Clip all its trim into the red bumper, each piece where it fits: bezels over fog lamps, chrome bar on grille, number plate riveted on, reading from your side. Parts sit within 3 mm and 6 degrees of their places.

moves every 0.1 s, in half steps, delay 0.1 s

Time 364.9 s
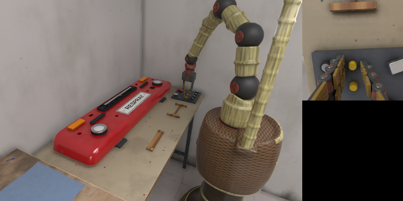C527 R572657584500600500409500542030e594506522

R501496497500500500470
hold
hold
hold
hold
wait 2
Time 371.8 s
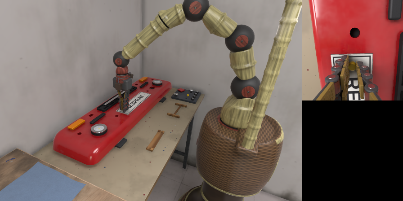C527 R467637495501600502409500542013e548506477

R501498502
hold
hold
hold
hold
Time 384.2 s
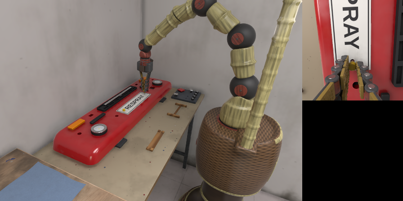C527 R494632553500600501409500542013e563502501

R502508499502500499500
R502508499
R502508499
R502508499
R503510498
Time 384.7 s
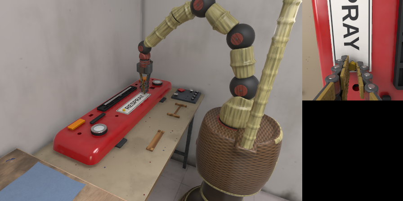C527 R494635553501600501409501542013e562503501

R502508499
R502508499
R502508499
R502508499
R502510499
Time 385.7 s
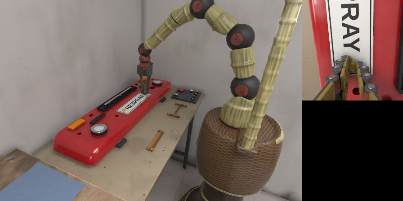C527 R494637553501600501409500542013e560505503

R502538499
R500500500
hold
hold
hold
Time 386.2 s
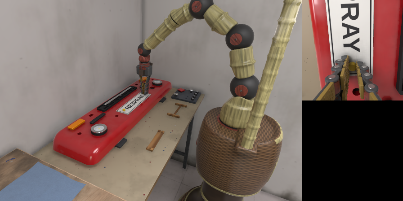C527 R494638553502600501409501542013e560505502

hold
hold
R502492499
R502488499
hold
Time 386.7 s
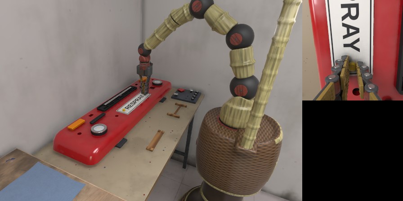C527 R494638553501600501409500542013e561505502

hold
R503496498
hold
hold
hold
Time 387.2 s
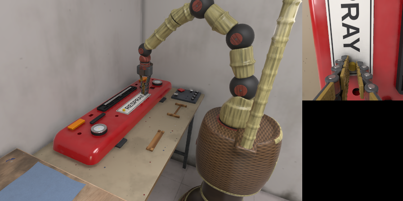C527 R494638553500600501409500542013e561504502

R502496499500500500500
hold
hold
hold
R502496499500500500500
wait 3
R502496499500500500525
hold
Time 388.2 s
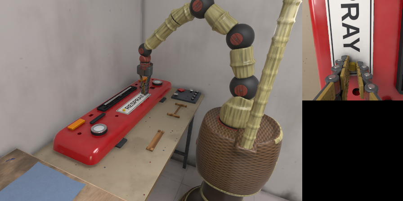C527 R494638553500600502409499542013e562504502

hold
hold
R502498499
hold
hold
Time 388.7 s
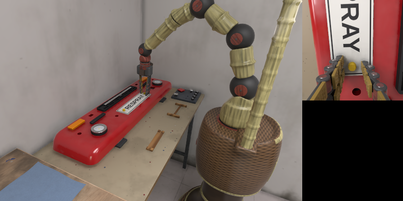C527 R494638553500600502409499542038e561504502

hold
R504496499
R507478500499500498500
R517458503
R545460513
R580480521
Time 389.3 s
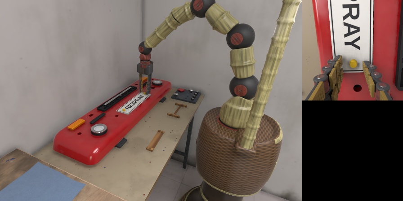C527 R496633553501600501409500542038e566501501

R600496526
R605504530
R607510529
R605512530
R605516530
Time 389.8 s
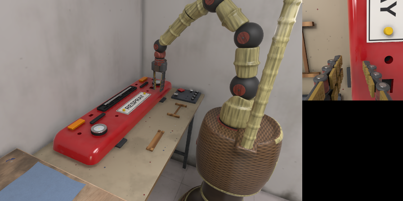C527 R523633561500600501409500542038e579496502

R604518528
R606520527
R606522527500500500500
R604524528
R604524528
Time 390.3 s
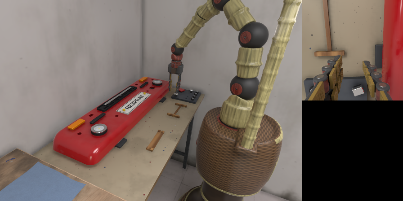C527 R551639569499600500409499542038e590496506

R604522528
R603524527
R595524525
R585526522
R561528514
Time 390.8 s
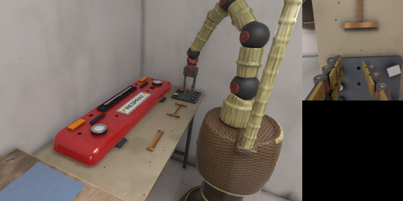C527 R577647576499600500409499542038e599498512

R534528508
R514520503
hold
hold
hold
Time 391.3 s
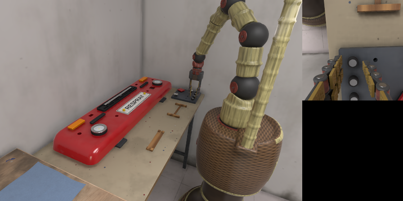C527 R584652579500600500409500542038e600501516

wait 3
R501496497
hold
hold
R501508497
R501520497
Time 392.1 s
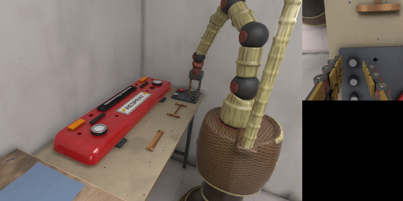C527 R584652578500600501409500542038e600501516

R501524497
R502518499
R502508496
hold
hold
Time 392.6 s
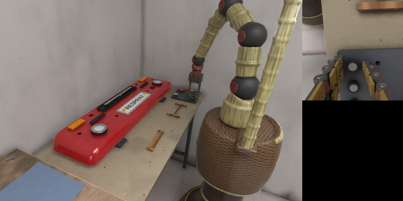C527 R584657578500600500409500542038e599503519

hold
R499498498500502500462
hold
R502496499
hold
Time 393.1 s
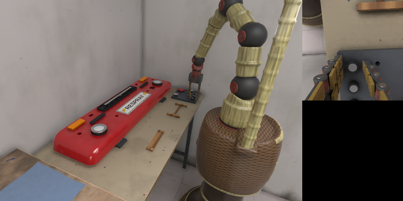C527 R583657578500600500410500543038e599503519

hold
hold
hold
hold
hold
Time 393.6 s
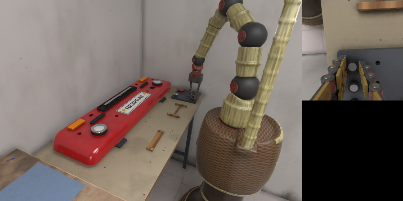C527 R584657578500600500410500543022e599503519

hold
hold
hold
R501494497
R499476496
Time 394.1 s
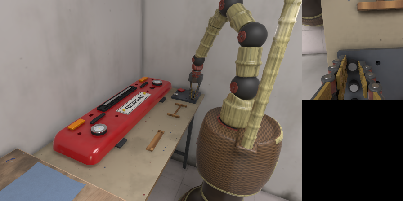C527 R584657578500600500410500543021e599503519

R494456492
R472446473
R447450451
R427460436
R418472430
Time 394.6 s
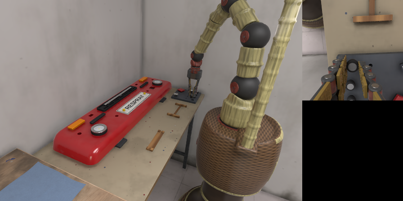C527 R576647572501600501410500543021e597496507

R416478426
R415478425
R414476423
R414476423
R414478423
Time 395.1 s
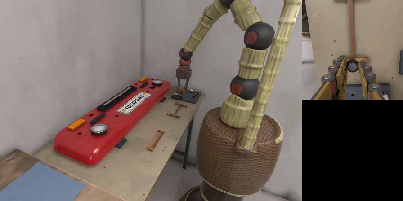C527 R555641554501600501410500543021e592492497

R415478425
R415476425
R415476425
R413476426
R413478426
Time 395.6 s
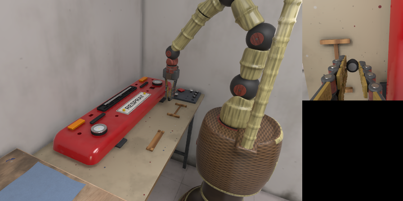C527 R533636534501600501410500543021e587490487

R413478426
R414478428
R414478428
R416478426
R415480425
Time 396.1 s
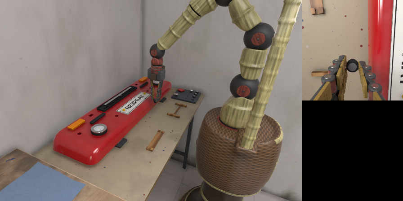C527 R510630515501600501410500543021e579490480

R413482426
R413488426
R414490428
R412490427
R413490426
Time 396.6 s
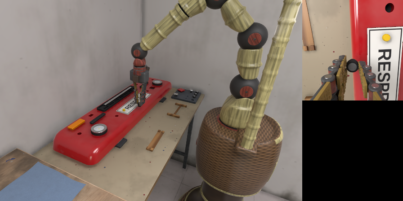C527 R485626493501600501410500543021e564494473

R414490428
R414490428
R414490428
R414490428
R414490428
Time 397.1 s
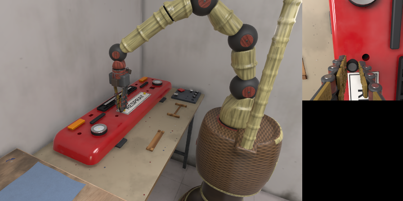C527 R464625475501600501410500543021e552500468

R416490426
R416492426
R416494426
R414498428
R417504428
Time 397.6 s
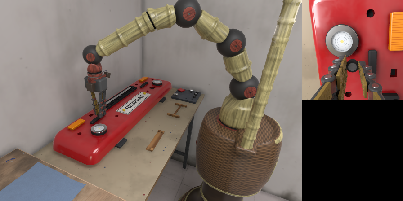C527 R438623453501600501410501543021e533515457

R427516436
R440528447
R463536467
R484536487
R499520498
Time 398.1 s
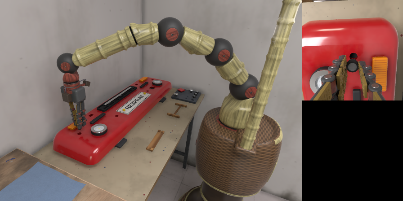C527 R422630439501600501410501543021e522529451

hold
hold
hold
hold
hold
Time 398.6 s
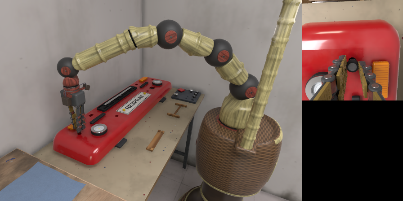C527 R422632439500600500410500543021e521530451

R504496502
R505496504
hold
hold
hold
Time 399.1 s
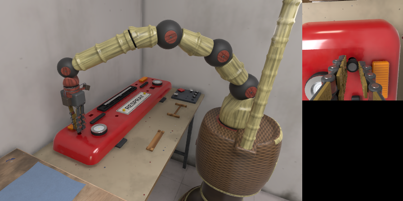C527 R422632439500600500410500543021e522529451

hold
R503500501499500498500
R503504501
R504508502
R504508502
R506506501
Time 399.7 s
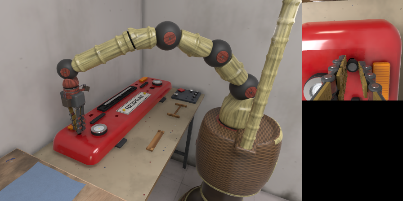C527 R422634440501600500410501543021e521531452

R504506499
R503508501
R503510501
R503508501
R504508502
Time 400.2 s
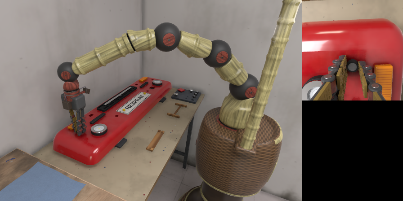C527 R422637439501600500410501543021e520532451

R504508502
R503512501
R503518501
R503522501
R503528501
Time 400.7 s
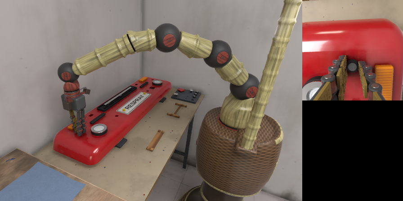C527 R422638439501600500410501543021e519533451

R503532501
R503536501
R503540501
R500498500
R501498502
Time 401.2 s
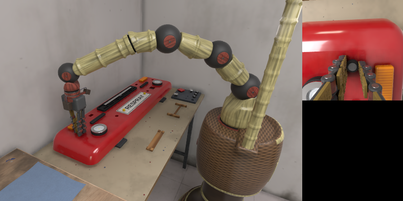C527 R422638439501600500410501543021e519534451

hold
hold
hold
hold
R503494501
R503490501
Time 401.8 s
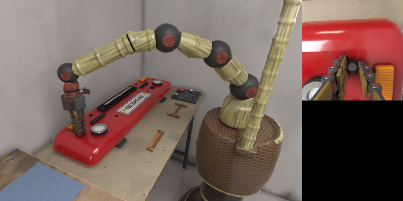C527 R422638439501600500410501543021e520533451

hold
hold
R501490502498500501516
hold
hold
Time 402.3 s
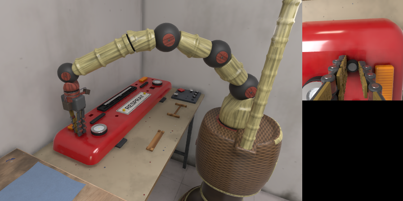C527 R422638439501600500410501543021e520532452

hold
hold
hold
hold
hold
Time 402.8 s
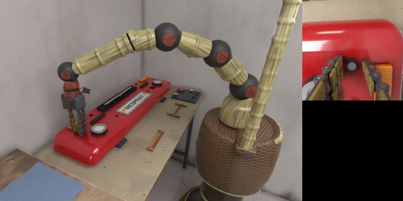C527 R421637439501600499410501543037e520532452

R506484501
R507466503
R521456517
R547462541
R570474561
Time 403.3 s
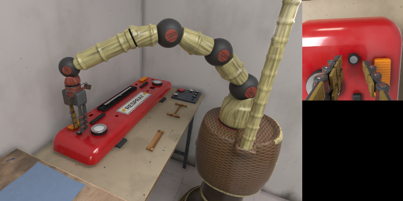C527 R426631443501600499410501543037e525525454

R583486572
R586494572
R584496574
R584498574
R585498575
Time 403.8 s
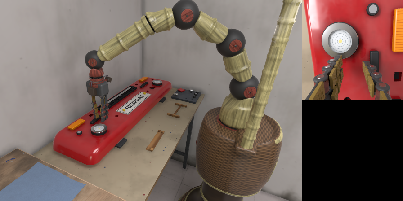C527 R447629462500600499409501543037e540509463

R588498576
R587498574
R585500575
R585500575
R585500575
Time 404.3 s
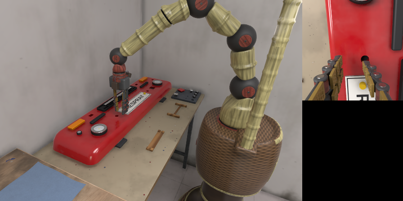C527 R470630482500600499410501543037e555500471

R584500574
R586502572
R587504574
R585504575
R585504575
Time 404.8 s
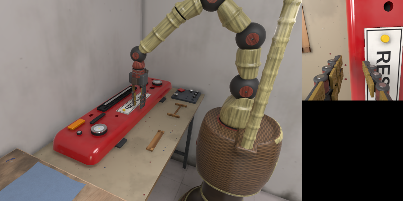C527 R492632502500600499409501542037e568494478

R584506574
R582504575
R583506576
R585508575
R585510575503500501500
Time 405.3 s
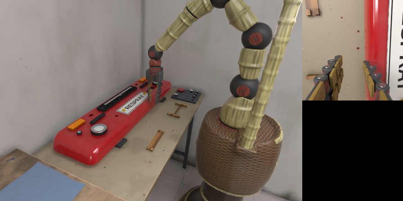C527 R514634522500600499409501542037e578492484

R585510575
R584510574
R582512575
R584512574
R584512574
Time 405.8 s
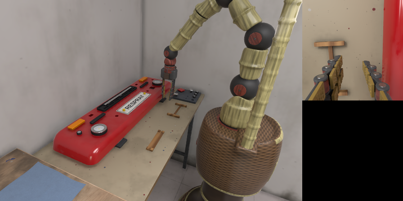C527 R536638541499600499409500542037e586492491

R583512576
R583512576
R582512575
R582512575
R584512574
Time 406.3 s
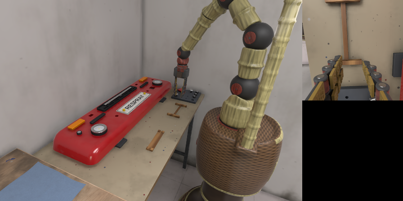C527 R556641559499600499409500542037e591494499

R584512574
R582510575
R582510575
R579512570
R573516564
